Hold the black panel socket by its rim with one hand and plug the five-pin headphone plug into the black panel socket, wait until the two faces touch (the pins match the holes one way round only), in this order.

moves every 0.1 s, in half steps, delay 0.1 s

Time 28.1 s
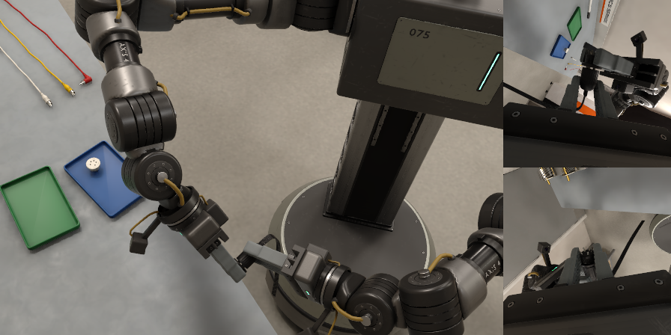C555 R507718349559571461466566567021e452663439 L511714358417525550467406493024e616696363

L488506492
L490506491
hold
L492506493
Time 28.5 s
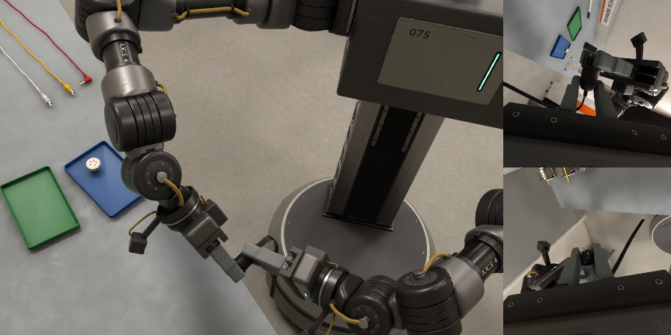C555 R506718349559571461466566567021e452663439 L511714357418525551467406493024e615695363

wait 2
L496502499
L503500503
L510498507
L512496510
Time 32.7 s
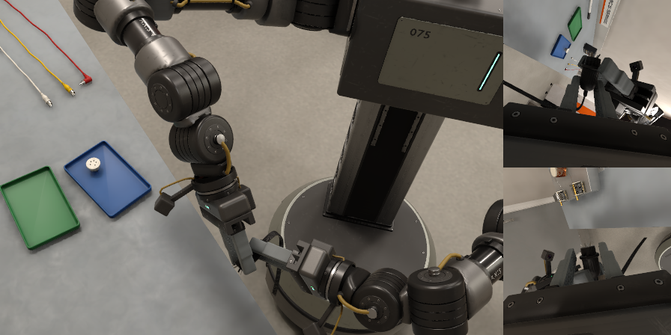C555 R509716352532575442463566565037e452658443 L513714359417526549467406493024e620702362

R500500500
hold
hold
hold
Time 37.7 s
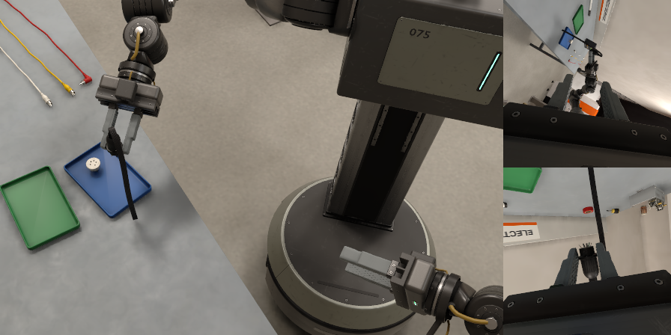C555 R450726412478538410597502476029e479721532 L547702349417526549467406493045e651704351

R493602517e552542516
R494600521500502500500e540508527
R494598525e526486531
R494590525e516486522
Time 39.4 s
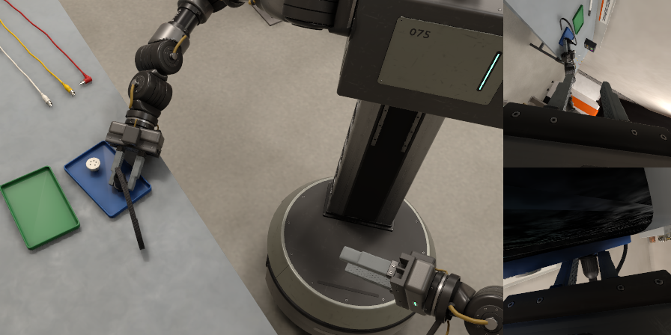C555 R447767419477538410597501475029e490728537 L547702349417526549467406493045e651704351

hold
hold
R502494507
R506484523
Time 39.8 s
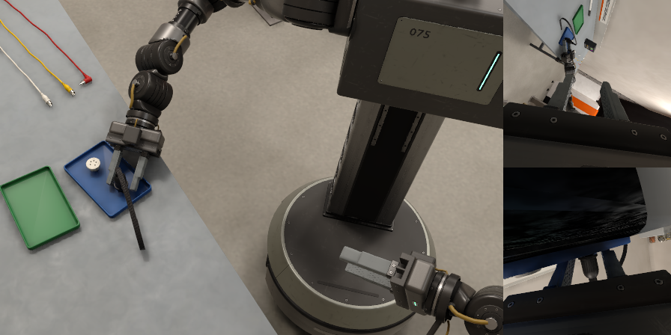C555 R447767420477538410597501475041e490728537 L547702349417526549467406493045e651704351

R510472541e505448537
R515460555e506426548
R517446560e505404552
R518436564e505382552
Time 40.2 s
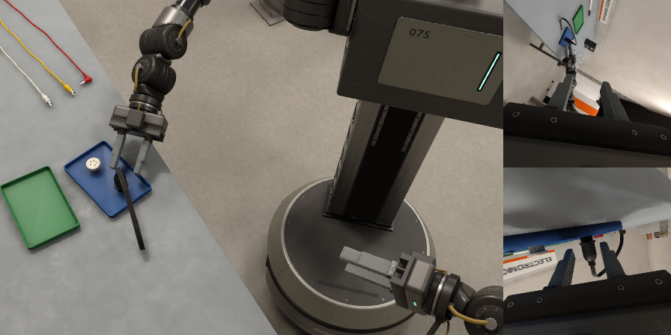C555 R449759430477538410597501475041e492715546 L547702349417526549467406493045e651704351

R518432562e502366547
R518436558e504370535
R514444548e506388523
R508462534e507424513
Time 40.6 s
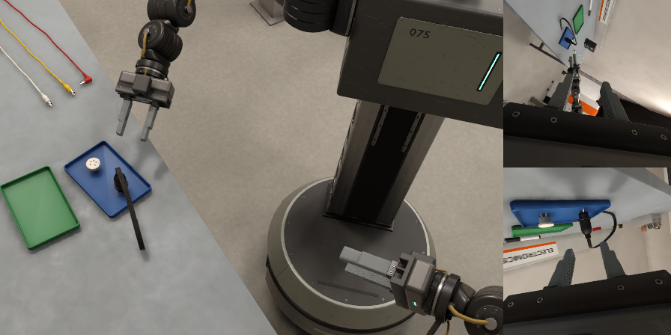C555 R452747441477538411597501475041e492689554 L547702349417526549467406493045e651704351

R504478520
R502490507
hold
R500500500
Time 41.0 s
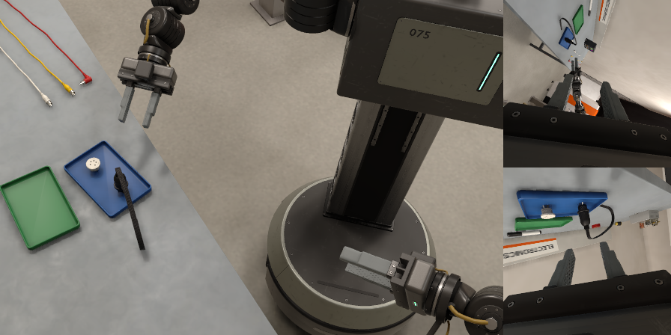C555 R453744444477538410597501475041e493684554 L547702349417526549467406493045e651704351

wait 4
R499502502
hold
hold
hold
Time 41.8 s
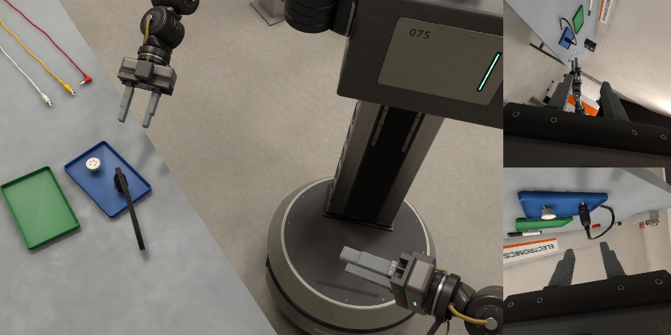C555 R453744444477538410597501475041e494684555 L547702349417526549467406493045e651704351

hold
hold
hold
hold
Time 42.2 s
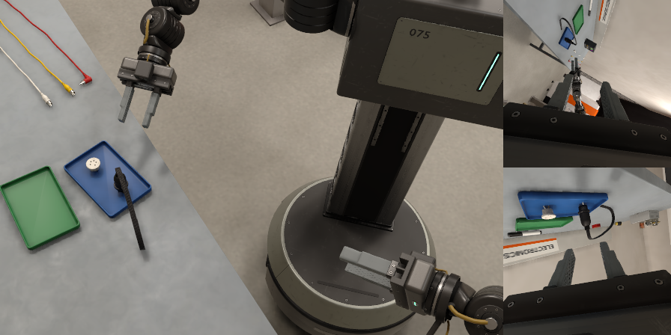C555 R453744444477538410597501475041e494684555 L547702349417526549467406493045e651704351

hold
hold
hold
hold
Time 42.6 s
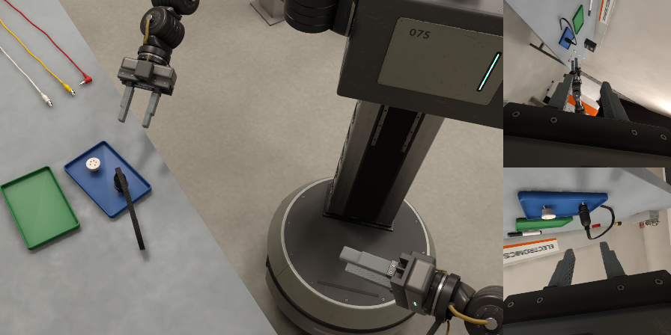C555 R453744444477538410597501475041e494684555 L547702349417526549467406493045e651704351

hold
hold
hold
hold
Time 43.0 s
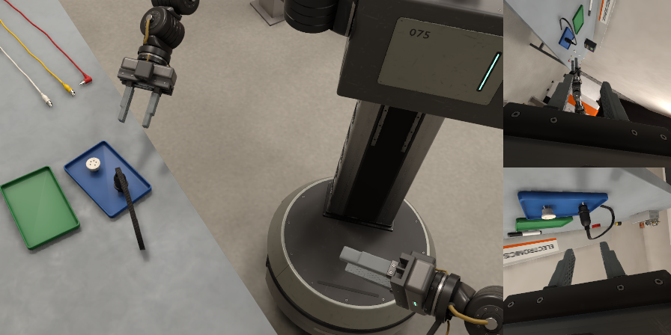C555 R453744444477538410597501475041e494684555 L547702349417526549467406493045e651704351

hold
hold
hold
hold
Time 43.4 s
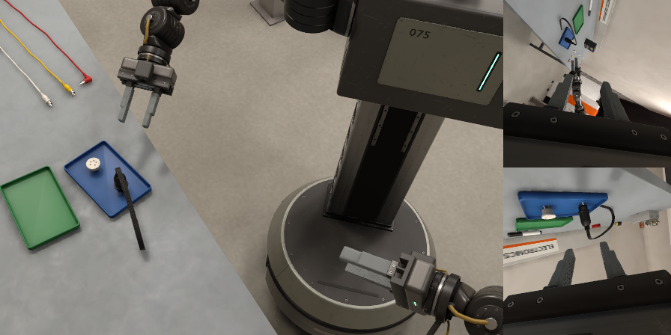C555 R453744444477538410597501475041e494684555 L547702349417526549467406493045e651704351

done
